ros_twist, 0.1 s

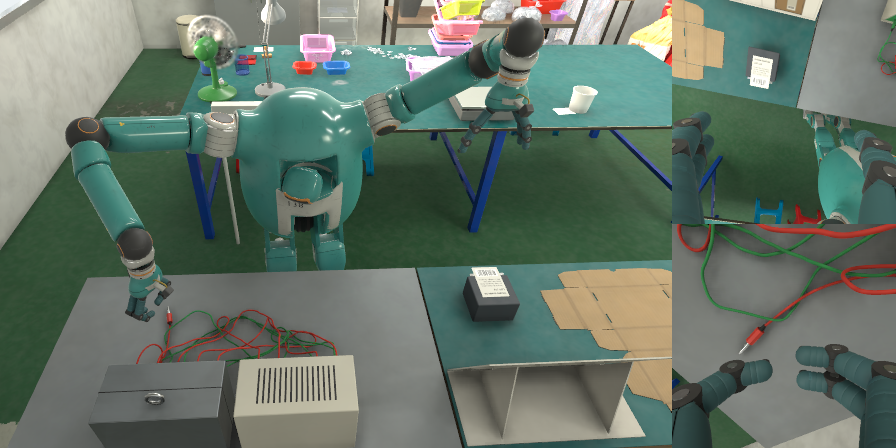R 377 -449 111, -4 -6 -100, 80 -60 1, 19, tips 0 -18 130, 12 17 131, -12 18 131. L 397 383 522, 0 0 -100, 0 -100 0, 126, tips 0 75 145, 12 -74 147, -12 -74 147. Base. Camera 1204 -163 1052, -74 17 -65, 21 98 2

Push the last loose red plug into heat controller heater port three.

right_twist: {linear: {x: -0.127, y: 0.021, z: -0.040}, angular: {x: 0.03, y: 0.01, z: -1.79}}
right_gripper: {position: 0.018}
right_thumb: {thumb_x: 0.000, thumb_y: 0.000, thumb_z: 0.000}
right_index: {index_x: 0.000, index_y: 0.000, index_z: 0.000}
right_middle: {middle_x: 0.000, middle_y: 0.000, middle_z: 0.000}
left_twist: {linear: {x: 0.000, y: 0.000, z: 0.000}, angular: {x: 0.00, y: 0.00, z: 0.00}}
left_gripper: {position: 0.126}
left_thumb: {thumb_x: 0.000, thumb_y: 0.000, thumb_z: 0.000}
left_index: {index_x: 0.000, index_y: 0.000, index_z: 0.000}
left_middle: {middle_x: 0.000, middle_y: 0.000, middle_z: 0.000}
cmd_vel: {linear: {x: 0.000, y: 0.000}, angular: {z: 0.00}}
